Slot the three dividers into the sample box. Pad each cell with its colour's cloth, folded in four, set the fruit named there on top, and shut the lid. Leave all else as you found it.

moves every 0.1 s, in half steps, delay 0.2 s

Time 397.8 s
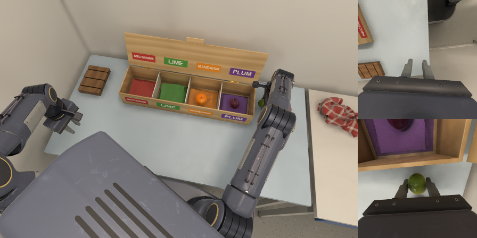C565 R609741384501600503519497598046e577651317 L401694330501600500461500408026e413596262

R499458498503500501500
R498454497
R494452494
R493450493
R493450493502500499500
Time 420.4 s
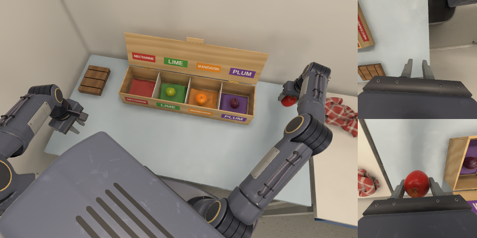C565 R624716375502599511402500519061e589636301 L406694329501600500461500408026e413597261

R437484504500500500497 L506500498
R440488504500500500497 L505500497
R440490504498500501497 L505498497
R444492507 L506498498
R447494507 L506500498
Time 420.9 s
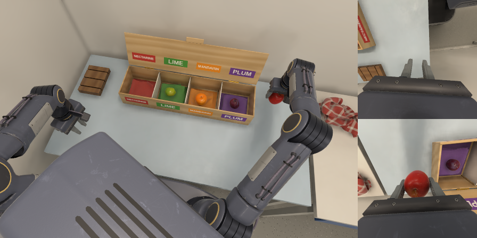C565 R608712377502599510402500519061e582629300 L407693329501600500461500408026e413597261

R447496507501500502497 L505500497
R446496505 L505500497
R446496505 L507498496
R447494507 L508498497
R447496507500500500497 L506498498
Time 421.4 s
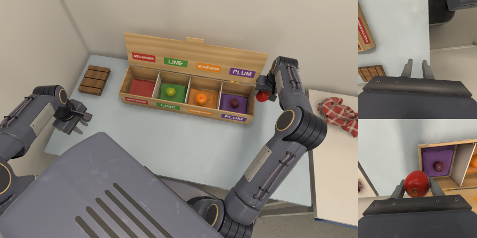C565 R593712379502599510402500520061e577625301 L409693329501600500461500408026e413597260

R447496507500500500497 L506500498
R444496507500500500497 L506500498
R445496508500500500497 L506500498
R447498507500498500497 L505498497
R447496507500498500497 L508498497
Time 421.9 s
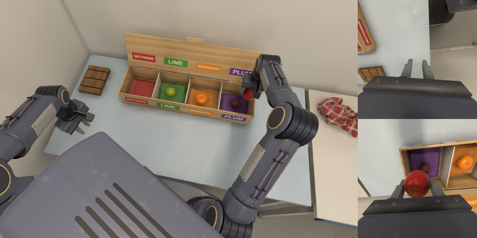C565 R579711381502599510402500520061e570623303 L411694329501600500461500408026e413597260

R444496507 L508498497
R445498508 L505500497
R445498508500500500497 L505500497
R445496508 L508498497
R445496508500500500497 L508498497
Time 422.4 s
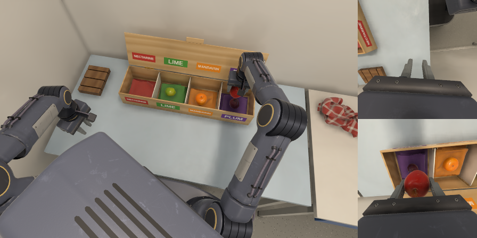C565 R564711384502599510402500519061e564622306 L412694329501600500461500408026e413597260

R447498507501500502497 L508498497
R445498508501500502497 L508500497
R445498508 L508500497
R448498509 L505498497
R448498509502500499497 L506498498
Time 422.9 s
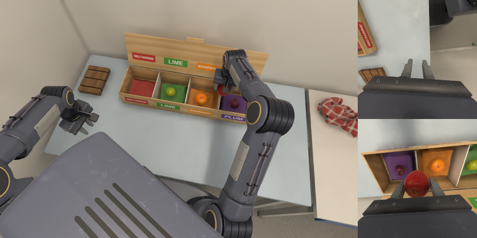C565 R550711387502599510402500519061e557622308 L414694329501600500461500408026e413597260

R448498509 L508498497
R445496508500500500497 L508498497
R445498508 L508498497
R448498509 L508500497
R448498509 L508500497
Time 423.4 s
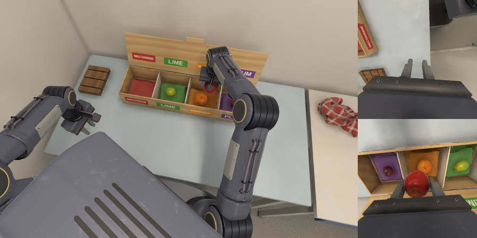C565 R535711390502599510402500519061e549624312 L416693329501600500461500408026e413597260

R448498509 L508498497
R448500509 L508498497
R445500508 L508498497
R448498509 L507498496
R447498507 L507498496
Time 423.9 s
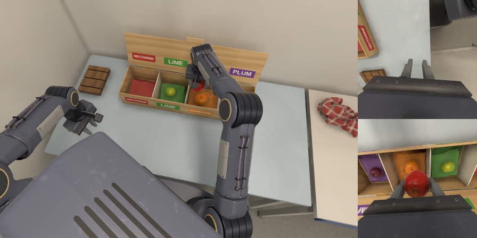C565 R521711392502599510402500519061e540627315 L418693328501600500461500408026e413597260

R448500506 L508498497
R450498508 L508500497
R452498508 L508500497
R456500506
R458500506 L505498497
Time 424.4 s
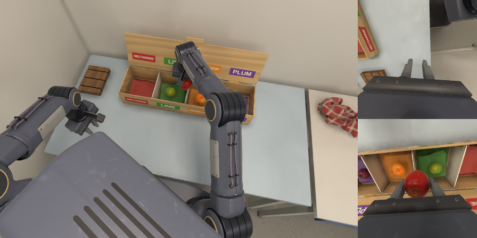C565 R507712395502599510402500519061e532632318 L419694328501600500461500408026e413597260

R463498506 L508498497
R465498505 L508498497
R469498504
R472500502 L505498497
R476498504
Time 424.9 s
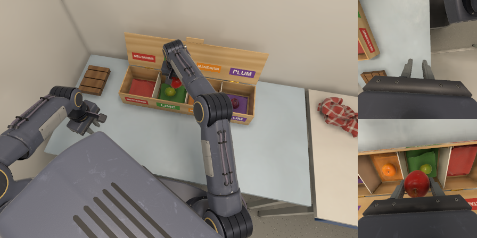C565 R496712397502599510402500519061e524637320 L421694328501600500461500408026e413597260

R478500503 L506498498
R481498501
R486498500 L503498498
R493496500
R499498498
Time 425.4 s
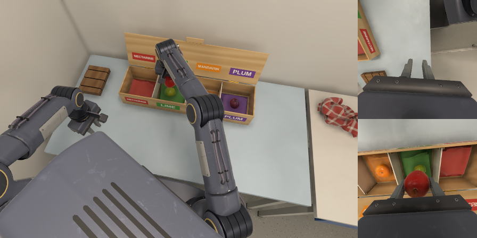C565 R490712398502599510402500519061e520641321 L421693328501600500461500408026e412597260

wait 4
R503498498
hold
hold
hold
B500504500
B500515500
B500530500
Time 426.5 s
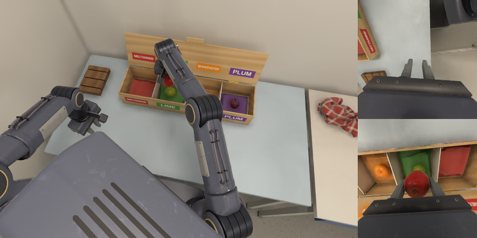C565 R490712398502599510402500519061e519641321 L421693328501600500461500408026e412597260

B500543500
B500553500
B500558500
B500555500
L505498497 B500550500
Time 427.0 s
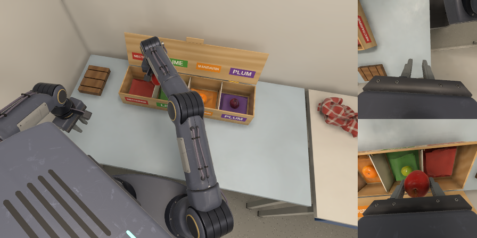C565 R470712402502599510402500519061e497641326 L401693332501600500461500408026e389597264

B500540499
B500527500
hold
hold
R505498497 B500500500
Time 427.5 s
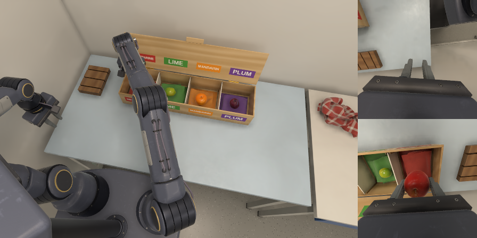C565 R449712406503599510402501519061e479641329 L380694336501600500461500408026e372597267

R499508498
R494520499
R500532500
R506540501
R507544503
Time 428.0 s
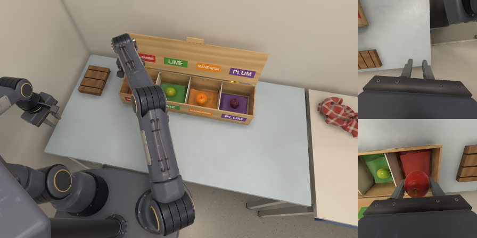C565 R449715407502599510402500519061e479643330 L380694336501600500461500408026e372597268

R504544502
R501544502
R503544501
R503542501
R503542501
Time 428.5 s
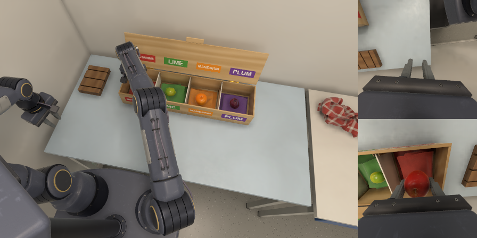C565 R450728408502599510402500519061e478649332 L381694336501600500461500408026e372597268

R501542502
R502542499
R502534499501500502500
R502524499
R502512499
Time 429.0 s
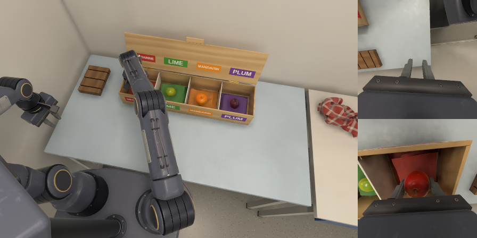C565 R450740408502599510402500519061e478656334 L381694336501600500461500408026e372597268

hold
R502498496500500500497
R501496497500500500497
hold
R501498497
hold
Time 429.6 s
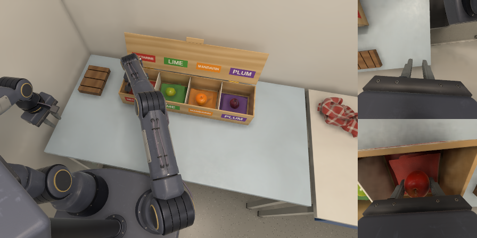C565 R450743409502599510402500519061e478657334 L381693336501600500461500408026e372597268

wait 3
R502500499
hold
R501502497
R501500497
R501500497
R502500499
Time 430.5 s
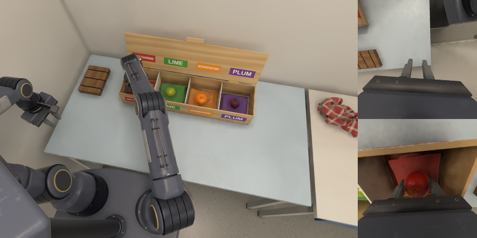C565 R450743409502599510402500519061e478658334 L381694336501600500461500408026e372597268

hold
R502500499
R501500497
R501502497
hold
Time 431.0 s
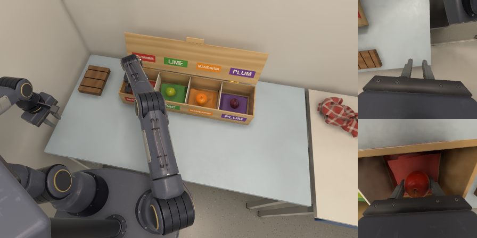C565 R450744409502599510402500519061e478659335 L381693336501600500461500408026e372597268

R502500499
R501500497
R501502497
R501502497
R502496496
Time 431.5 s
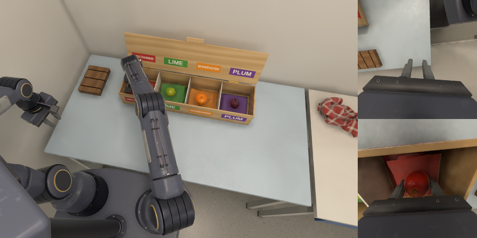C565 R450745409502599510402500519061e477659335 L381693336501600500461500408026e372597268

hold
hold
R502498499
hold
hold
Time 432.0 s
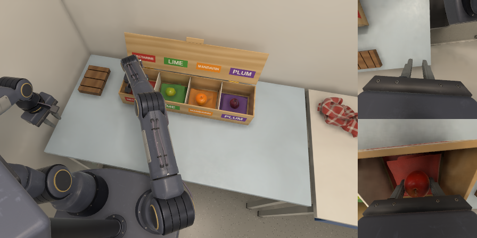C565 R450745409502599510402500519061e477659335 L381694336501600500461500408026e372597268

hold
R501498497500500500519
hold
hold
hold
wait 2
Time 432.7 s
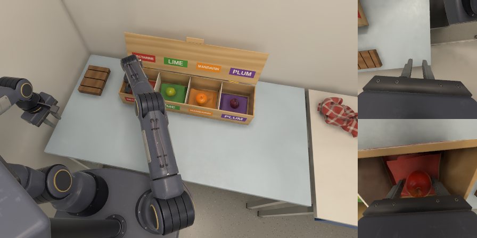C565 R450745409502599510402500519080e477659335 L381693336501600500461500408026e372597268

hold
hold
R502480496
R501462494
R500448493
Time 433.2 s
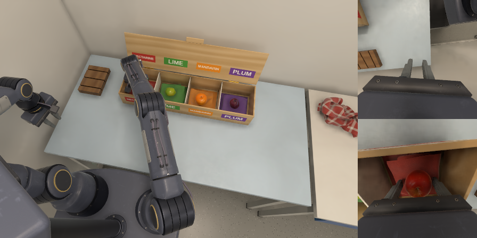C565 R450744409502599510402500519080e477658335 L381694336501600500461500408026e372597268

R500444490499500498500
R502440492
R500440490
R502442489
R504442488
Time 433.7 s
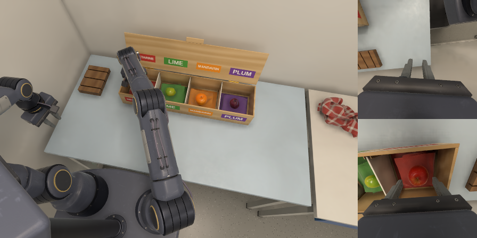C565 R450731407502599510402501519080e478651333 L381694336501600500461500408026e372597268

R504448488
R505456489
R504474492
R502490496
hold
